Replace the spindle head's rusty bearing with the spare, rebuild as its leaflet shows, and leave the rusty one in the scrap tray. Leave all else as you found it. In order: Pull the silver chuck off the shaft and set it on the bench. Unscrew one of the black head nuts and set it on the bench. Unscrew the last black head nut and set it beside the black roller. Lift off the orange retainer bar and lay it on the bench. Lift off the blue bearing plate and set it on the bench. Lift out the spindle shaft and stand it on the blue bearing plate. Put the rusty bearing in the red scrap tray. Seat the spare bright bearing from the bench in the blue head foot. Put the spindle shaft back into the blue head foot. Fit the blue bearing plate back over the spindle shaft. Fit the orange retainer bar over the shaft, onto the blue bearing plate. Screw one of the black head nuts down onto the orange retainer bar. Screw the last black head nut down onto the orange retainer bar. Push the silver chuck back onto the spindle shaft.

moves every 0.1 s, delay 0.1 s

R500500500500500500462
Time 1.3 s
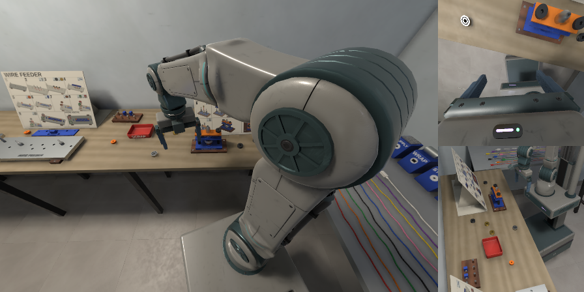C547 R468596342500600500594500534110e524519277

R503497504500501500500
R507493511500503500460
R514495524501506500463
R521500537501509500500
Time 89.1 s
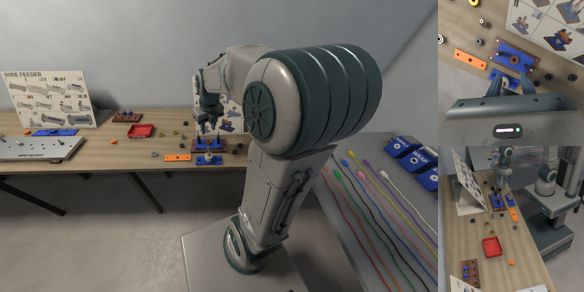C547 R489606373492599516589500546039e522520285

R499532515505530501500
R500541509503518501500
R500543503
R501535500
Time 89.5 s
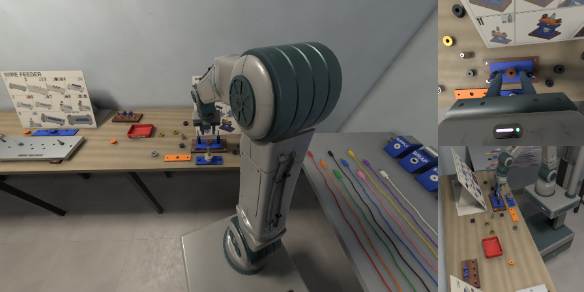C547 R488619379500597524600499504039e518521292

R500524500
R500512500
hold
hold
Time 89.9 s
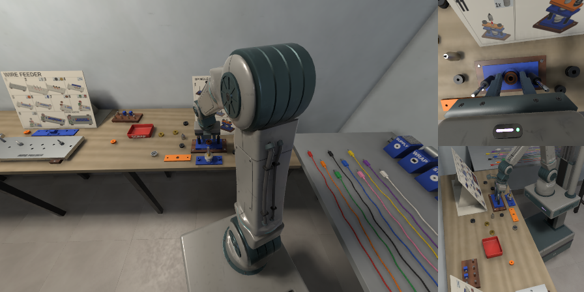C547 R488630379500597525600500503039e516522298

hold
R500501500
R500502500500500500461
hold
hold
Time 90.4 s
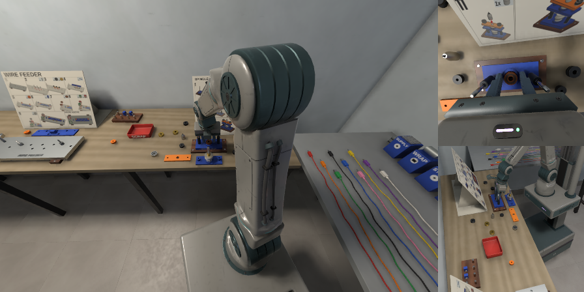C547 R488630379500597525600500503029e516522298

hold
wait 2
R500489500
R500476500
R500460499
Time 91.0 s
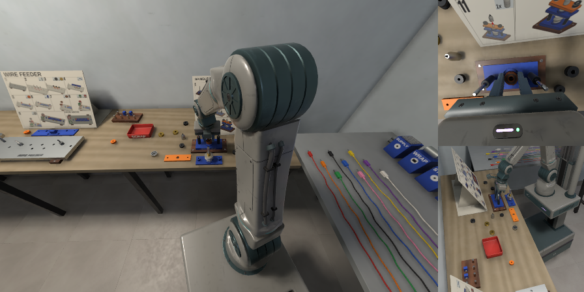C547 R488627379500597525600500503029e516522297

R499451500
R491451503500498500500
R480458506500496500500
R465477510500493500500
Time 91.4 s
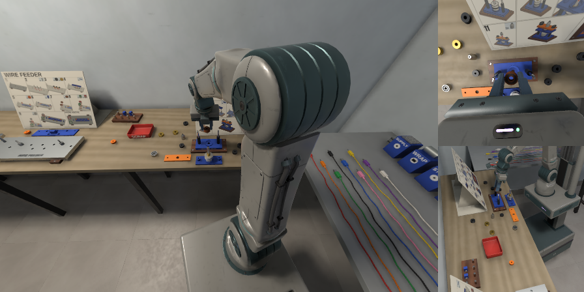C547 R485607380499597525600500505029e519520289

R453496513500490500500
R448509515500488500500
R448512514500488500500
R448512514500489501500
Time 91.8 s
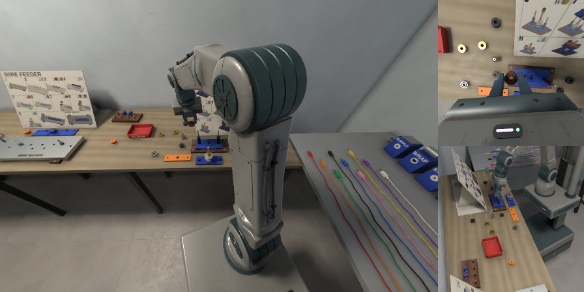C547 R466606385496597524598499520029e514523297

R448513514500489501500
R448512514501488500500
R448512514501488500500
R448512514500489501500
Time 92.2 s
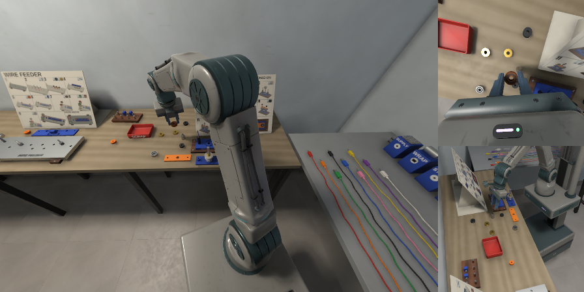C547 R443611391492597523593499537029e503529310

R449512514500489501500
R449512514501489501500
R448512514501489500500
R448512514500488500500
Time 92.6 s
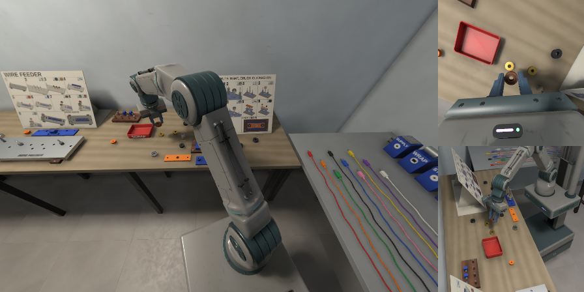C547 R421617397487597521586500551029e491539322

R448512514500488501500
R450512515500489501500
R453512513501490501500
R466513509501493501500
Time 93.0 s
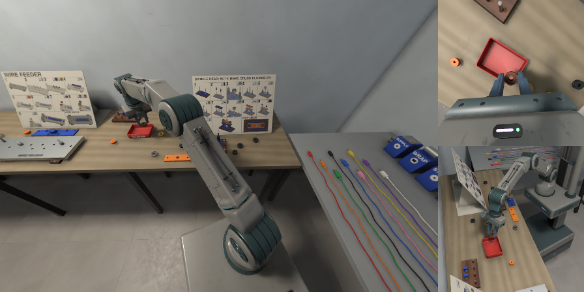C547 R398622403484597518576500565029e476557333

R481512505501496500500
R492507503
hold
R501499500500500501500
